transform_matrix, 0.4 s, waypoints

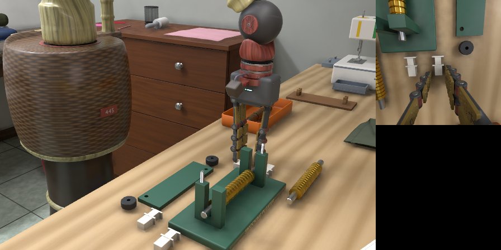R 685 12 23, -1 0 -100, -100 -9 1, 30. Camera 1055 -620 383, -61 70 -38, 75 66 1
matrix: 0.088 -0.996 -0.007 0.685 -0.996 -0.088 0.000 0.012 -0.001 0.007 -1.000 0.023; gripper: 0.030

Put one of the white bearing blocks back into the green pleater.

matrix: 0.088 -0.996 -0.007 0.683 -0.996 -0.088 0.000 0.012 -0.001 0.007 -1.000 0.023; gripper: 0.008
